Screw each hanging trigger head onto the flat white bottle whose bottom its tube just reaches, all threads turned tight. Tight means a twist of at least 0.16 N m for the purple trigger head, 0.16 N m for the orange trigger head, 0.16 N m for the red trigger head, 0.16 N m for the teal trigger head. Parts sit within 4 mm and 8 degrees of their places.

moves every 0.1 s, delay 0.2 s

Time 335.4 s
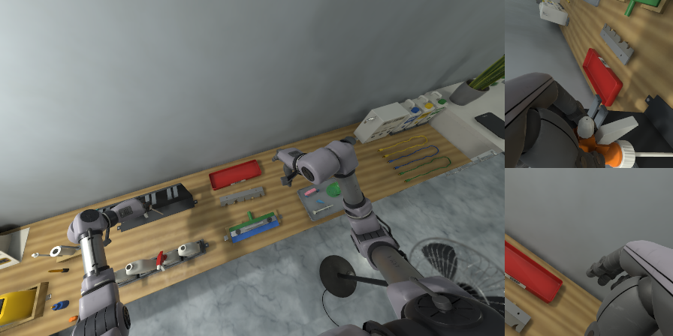C561 R527642330500600500465500594096t515488623i526605624m505606625r484606622l460602603e590641270 L376691305480583552406499465010t514469624i521444626m505443625r489460561l473462555e409638211

L509497478
L504499492t507462481r500499498l500499498
hold
L500500500r500499498l500499498
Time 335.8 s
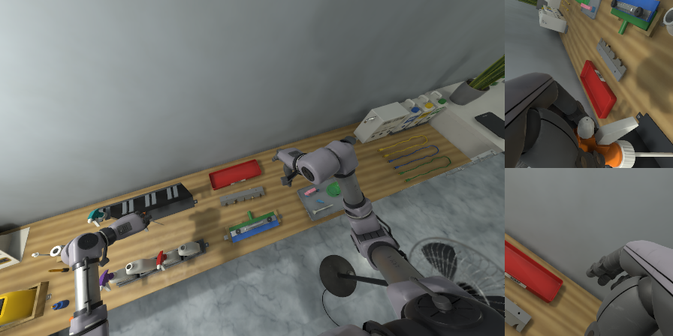C561 R527642331500600500465500594096t515488623i526605624m505606625r484606622l460602603e590641270 L380689294480583552406500465010t514469624i521444626m505443625r488459558l473461553e408640196

hold
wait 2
L499500500
hold
hold
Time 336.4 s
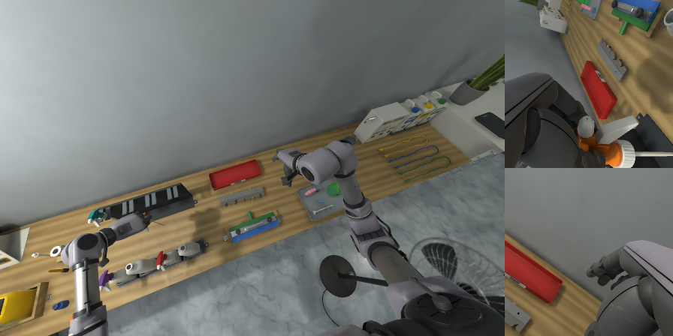C561 R527642331500600500465500594096t515488623i526605624m505606625r484606622l460602603e590641270 L380690294481583552406500465010t515469624i521444626m505443625r488458556l472460551e408640196

hold
B496502500
B485507500
B472513500
B464517500
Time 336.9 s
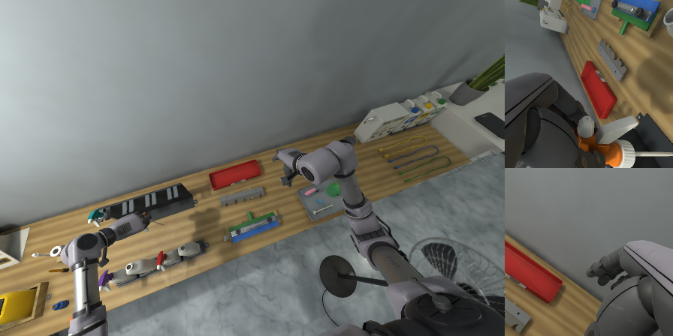C561 R527642329500600500465500594096t515488623i526605624m505606625r484606622l460602603e590641268 L380689293481583553406500465010t515469624i521444626m505443625r488458556l472460551e408640194

B466516500
B478510500
hold
hold
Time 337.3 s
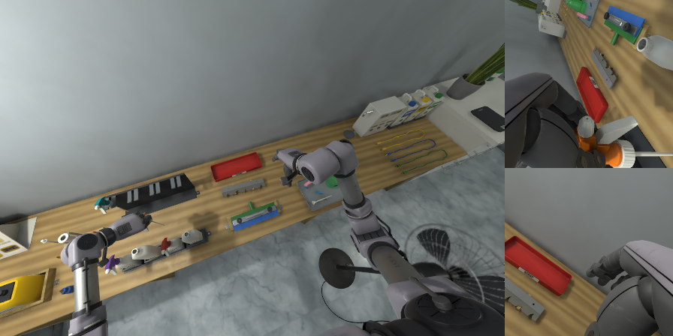C561 R532643321500600500465500594096t515488623i526605624m505606625r484606622l460602603e594642260 L384691284481583552406500466010t515469624i521444626m505443625r488458556l472460551e412641187

hold
hold
hold
hold
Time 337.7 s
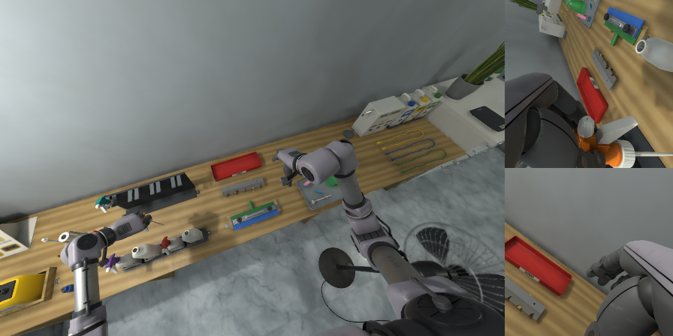C561 R530643325500600500465500594096t515488623i526605624m505606625r484606622l460602603e592641264 L382690289481583552406500466010t515469624i521444626m505443625r488458556l472460551e410641191

L496487498500488499500
L492472495500474499500
L489458492499462498500
L487449493500454497500
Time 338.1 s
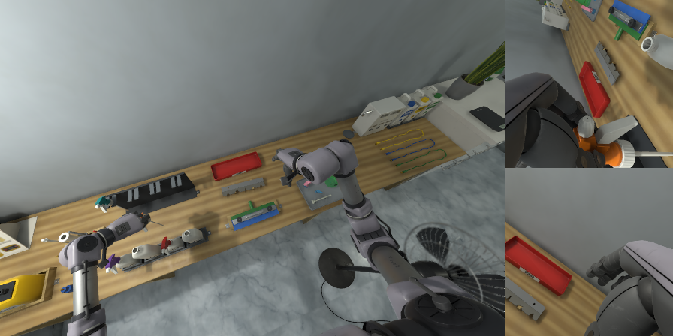C561 R530642325500600500465500594096t515488623i526605624m505606625r484606622l460602603e592641264 L380685288473583548413500451010t515469624i521444626m505443625r488458556l472460551e409641185

L486444494501450497500
L486446492501449498500
L486449489501447498500
L487454484501447499500
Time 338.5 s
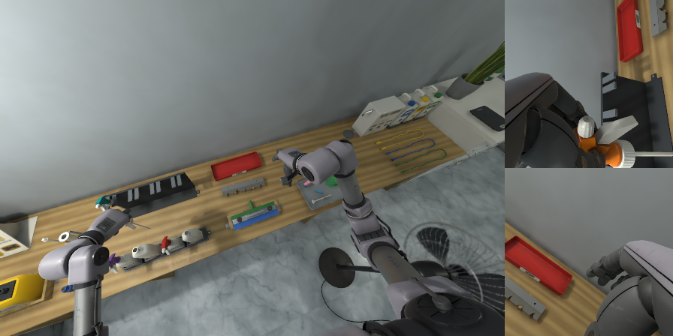C561 R530643325500600500465500594096t515488623i526605624m505606625r484606622l460602603e592641264 L374664284453585522462503408010t515469624i521444626m505443625r488458556l472460551e414643179

L492465475500447499500
L497478466499448499500
L502490463499455500500
L504498467499465500500
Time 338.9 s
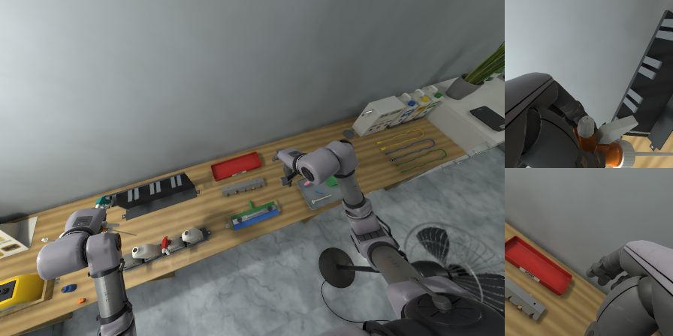C561 R530643325500600500465500594096t515488623i526605624m505606625r484606622l460602603e592641264 L370649273452587487534505406010t515469624i521444626m505443625r488458556l472460551e426649193

L503501480498480500500
L501502492
hold
hold
